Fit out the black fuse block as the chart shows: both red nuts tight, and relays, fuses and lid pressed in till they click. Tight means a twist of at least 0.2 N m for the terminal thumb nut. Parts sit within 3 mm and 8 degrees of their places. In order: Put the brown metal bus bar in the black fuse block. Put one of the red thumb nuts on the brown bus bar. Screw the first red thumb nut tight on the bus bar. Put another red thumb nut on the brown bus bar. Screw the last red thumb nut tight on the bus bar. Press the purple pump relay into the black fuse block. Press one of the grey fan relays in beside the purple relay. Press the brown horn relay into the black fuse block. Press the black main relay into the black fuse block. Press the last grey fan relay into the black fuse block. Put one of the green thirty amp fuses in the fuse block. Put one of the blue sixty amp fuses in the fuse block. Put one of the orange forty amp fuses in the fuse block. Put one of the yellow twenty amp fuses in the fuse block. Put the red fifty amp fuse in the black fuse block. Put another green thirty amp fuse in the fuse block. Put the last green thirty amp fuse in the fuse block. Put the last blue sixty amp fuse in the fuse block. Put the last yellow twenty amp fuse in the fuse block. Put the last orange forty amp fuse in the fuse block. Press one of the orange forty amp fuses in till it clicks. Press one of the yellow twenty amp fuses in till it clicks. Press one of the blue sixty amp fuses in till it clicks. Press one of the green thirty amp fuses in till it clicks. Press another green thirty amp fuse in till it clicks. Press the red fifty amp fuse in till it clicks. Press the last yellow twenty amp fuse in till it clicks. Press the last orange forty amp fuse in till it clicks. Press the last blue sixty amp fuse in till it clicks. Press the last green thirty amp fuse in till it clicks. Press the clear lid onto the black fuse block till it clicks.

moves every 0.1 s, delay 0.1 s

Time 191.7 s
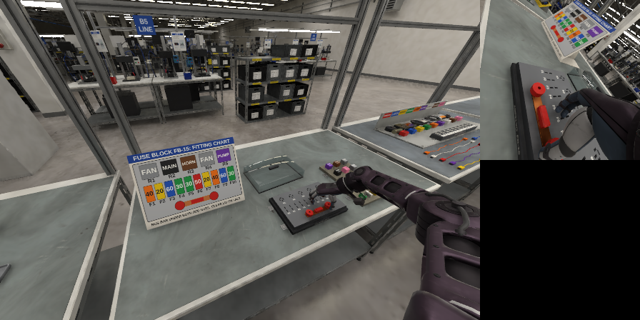C535 R582635363500600499412500548056t521497604i520567605m505566605r492534555l482533550e593569293 E486535

R507500515t497515500
R513500509t489517501
R516500501t482516501
R514500494t480514501
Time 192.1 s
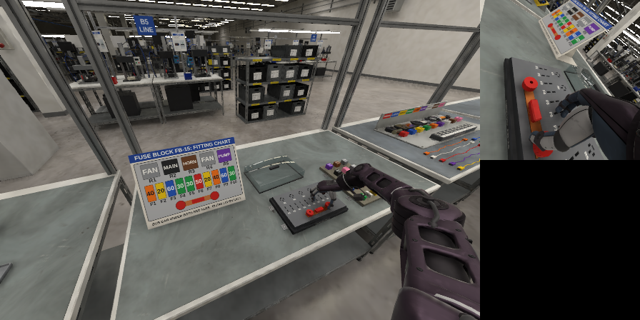C535 R586635365499600499413500549044t535509603i520567605m505566605r492534555l482533550e590571298 E486535

R509501488t478510501
R501501486t480507500
R490500488t483506500
R483499495t482505498
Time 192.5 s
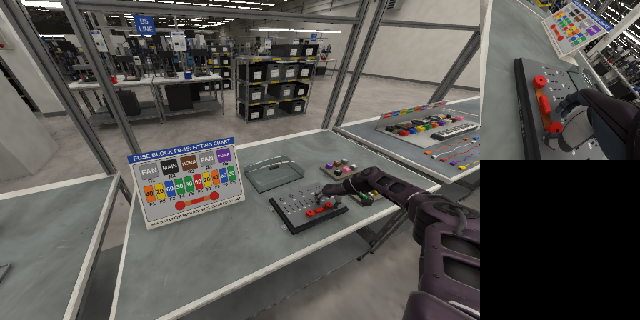C535 R586635359500600500412500548039t515515604i520567605m505566605r492534555l482533550e595568290 E486535

R481499504t486505498
R484500513t489507498
R491500521
R501500522t488509498
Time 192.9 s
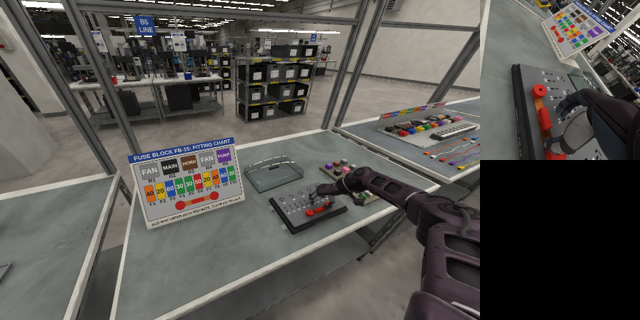C535 R581635363500600499413500548039t516514604i520567605m505566605r492534555l482533550e593569294 E486535

R511501518
R515501506t500497500
R515499494t509493502
R511498485t510493502e510495491
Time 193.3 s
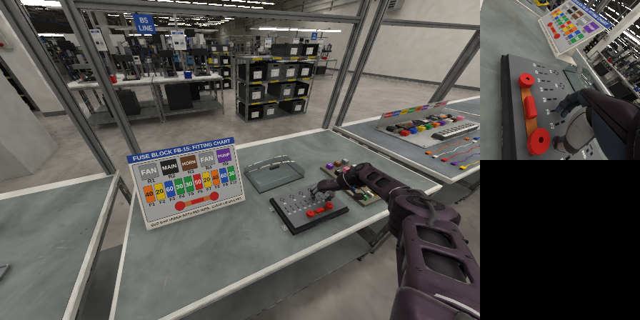C536 R587635365500600500412500548037t505517603i520567605m505566605r492534555l482533550e588572297 E486535

R506498481
R502499483t506497500
R501499489t508499500
R501499496t506500500
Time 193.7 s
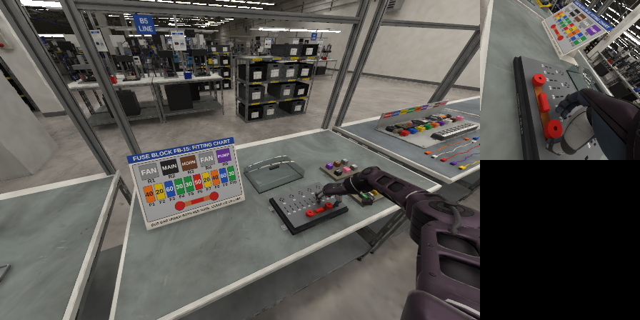C535 R589635360500600500412500548042t512512604i520567605m505566605r492534555l482533550e594569292 E486535

R500499499t502500500
Rt499500500
hold
hold
R497499499
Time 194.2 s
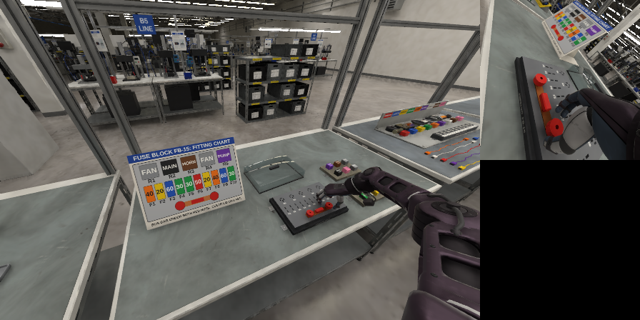C536 R589635360500600500412500548042t513512604i520567605m505566605r492534555l482533550e594569291 E486535

R494500499
R489500496
R485499493
R483498499t500503500
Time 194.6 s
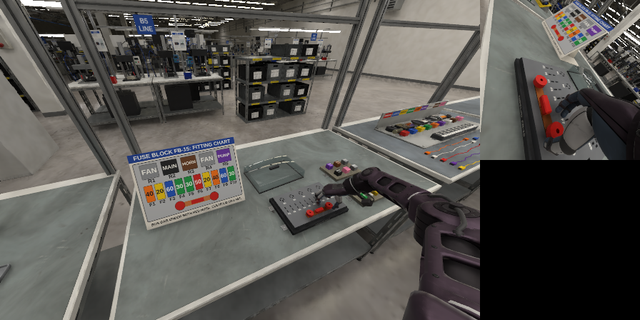C536 R586635359500600500412500548045t512509604i520567605m505566605r492534555l482533550e596568289 E486535

R483499507
R488499515t499506500
R495499519t497507500
R505500518t493507500
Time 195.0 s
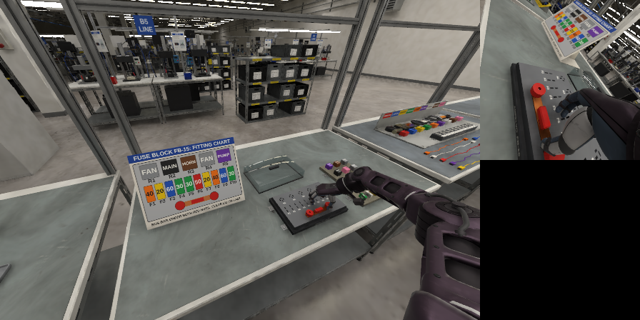C535 R581635363500600499412500548046t521508604i520567605m505566605r492534555l482533550e592569294 E486535

R513500513t490505500
R518501501t488499500
R518501490t492495500
R512500482t495492500
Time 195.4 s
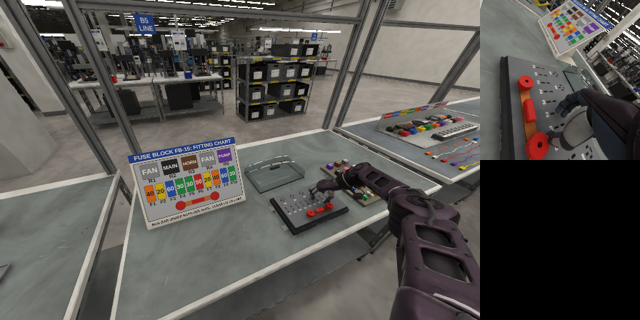C536 R586635365500600500412500548033t510521604i520567605m505566605r492534555l482533550e589571296 E486535

R504499479t500490501
R494498481t504491501
R486498487t508494501
R482499497t509499501
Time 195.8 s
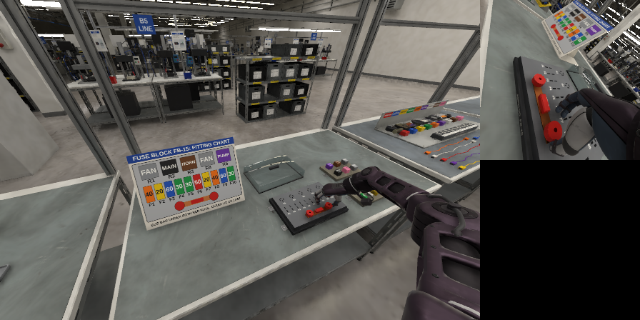C536 R586635359500600500412500548046t505508604i520567605m505566605r492534555l482533550e595569289 E486535

R482499507t508503500e495498507
R488500515t505506500
R496499519t501509500
R505500517t496509500
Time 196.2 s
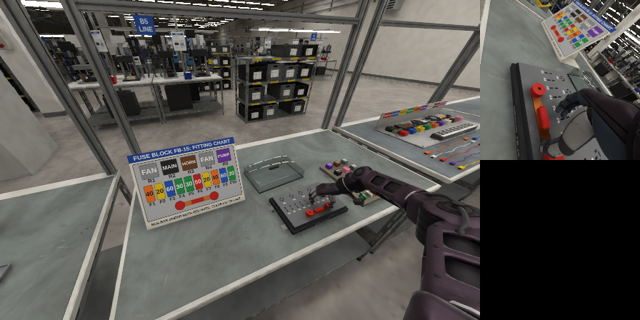C535 R581635363500600499412500548049t522505604i520567605m505566605r492534555l482533550e592569294 E486535

R512499512t490509500
R518500503t486504500
R519501492t488496500
R514501483t489491501
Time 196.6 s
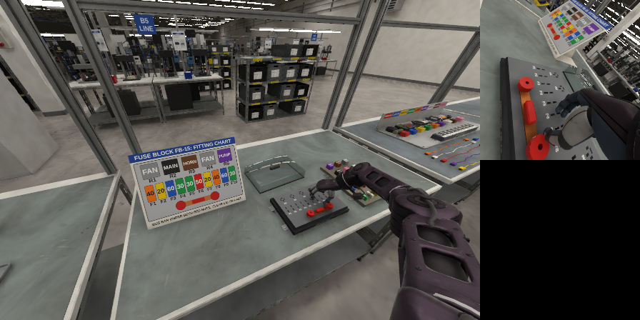C536 R586635366499600500412500548030t516524603i520567605m505566605r492534555l482533550e589571296 E486535

R508501478t494485502
R506501482t500482503
R505500489t507482503
Rt510491501
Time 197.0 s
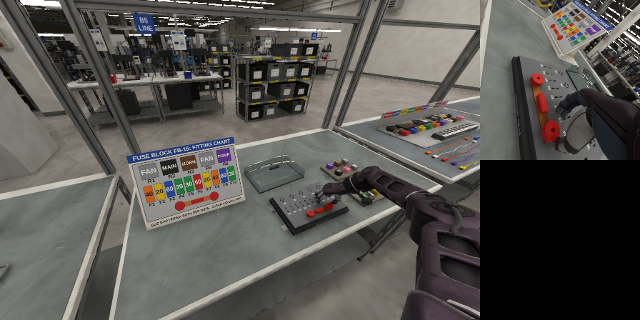C536 R589635360500600500412500548042t505512604i520567605m505566605r492534555l482533550e593569291 E486535

R500499499t506500500
Rt504504500
Rt502505500
hold
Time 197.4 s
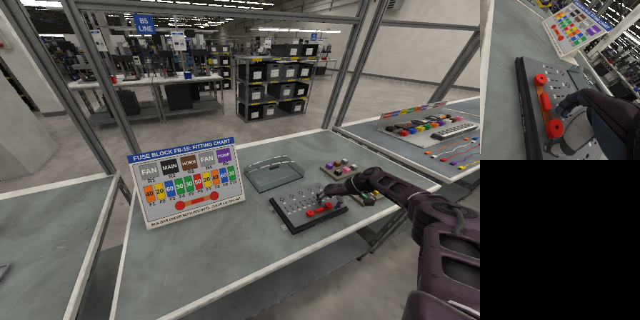C536 R589635360500600500412500548044t512510604i520567605m505566605r492534555l482533550e594569291 E486535

hold
R498499499
R498499500
hold
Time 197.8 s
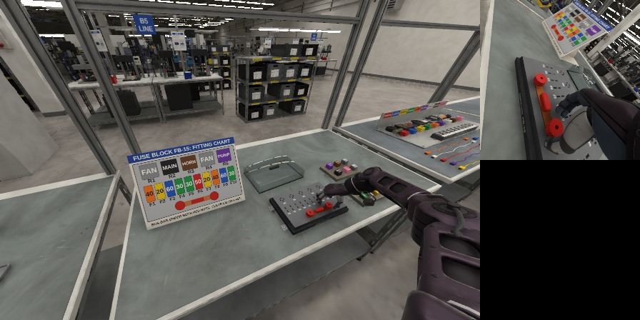C536 R589635360500600500412500548042t512512604i520567605m505566605r492534555l482533550e594569291 E486535

hold
hold
R502500497t500505500i500495500m500496500
R504500495
R503500496i500495500m500496500
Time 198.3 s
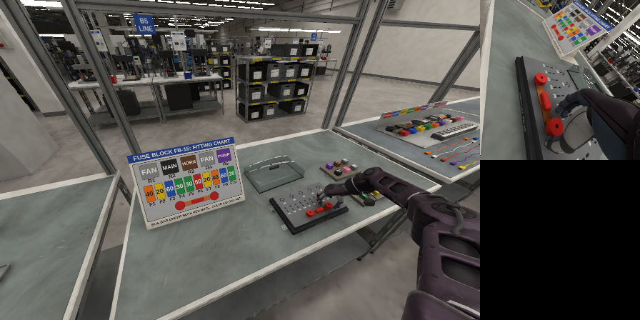C536 R590635359500600500412500548036t512515604i520563605m505564605r492534555l482533550e594569291 E486535

Rt500504500i500495500m500496500
Rt500504500i500495500m500496500
R499499499500502500500t500504500i500495500m500496500
R499499499500515500500t500504500i500495500m500496500
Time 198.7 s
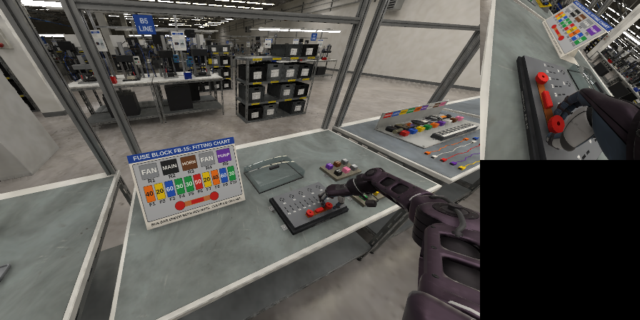C536 R591635359500600500413500549027t513519605i520558605m505559605r492534555l482533550e594569291 E486535

R499499498500529500500t500504500i500495500m500496500
R499499498500535500500t500505500i500499500m500496500
R499499498501536499500t501499500m500496501
R500499499501533499500t501510497i499494498m500495498r500500499l501500499e511487484
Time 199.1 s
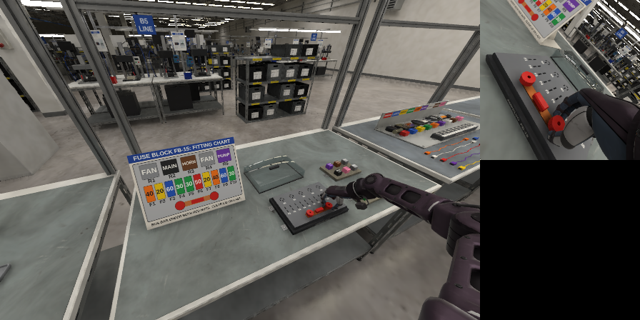C535 R591636359500600500444501583022t512521605i520556606m505557606r492534555l482533550e602565281 E486535

R500499499500531500500t502521493i498487496m500489495r500500498l501500498
R500500499500530501500t504530487i498484494m500485492r500500497
R499499499500530500500t503524491i498486496m500488495l501500498
R499499499500530500500t503521492i498488496m500490496r500500498l501500498
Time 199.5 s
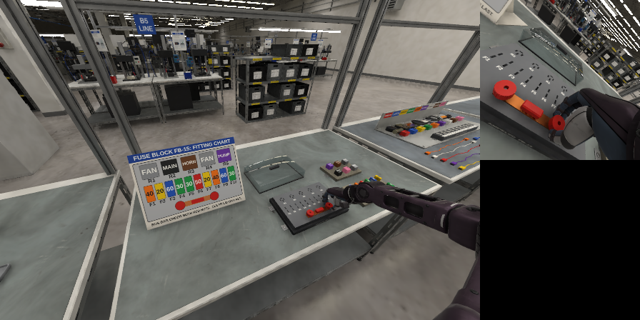C536 R591636359500600499486501599018t512524604i520554605m506556605r492534553l483533548e604562277 E486535

R499499499500533500500t503520493r500500498
R499499499500535500500t503523491i498487495m499488495r500500498l500500498
R500498499501537499500t503520493i498487496m499489496r500500498l500500498
R500498499501537499500t504523491i498486495m499487495r500500498l500500498
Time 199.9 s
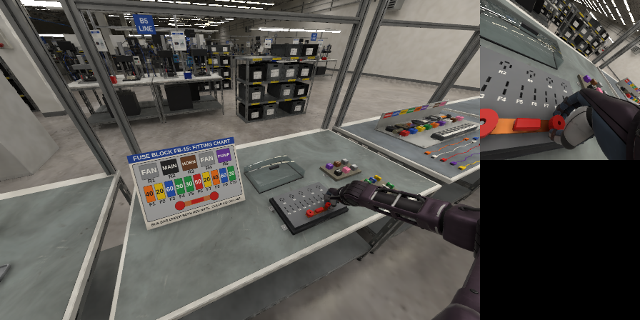C536 R590636359500600500535500594019t512524604i520555605m505557605r492533551l483533546e603562279 E486535

R500498499500537499500t504524491r500500498l500500498
R500498499500536500500t504526489i497485494m500487494r500501498e487501521
R500499499500537500500l500501499
R500498499500536500500t503526489
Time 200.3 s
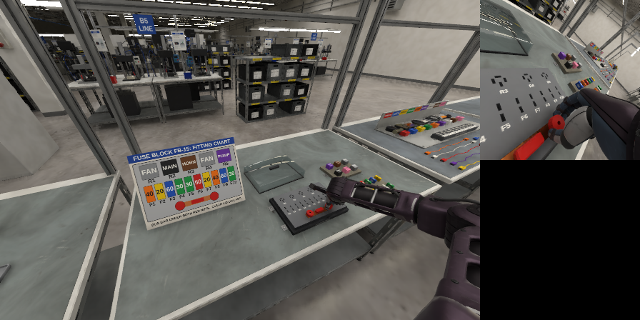C536 R591636359500600500579500562018t513524604i520555605m505556605r492534548l482533544e598564287 E486535

R500498498500536500500
R499499498500536499500i498485495m500488495r499501499l500501499e478498526
R499499498500536499500e474488529
R499498498500532500500t503527488i498484494m499487494e473483528
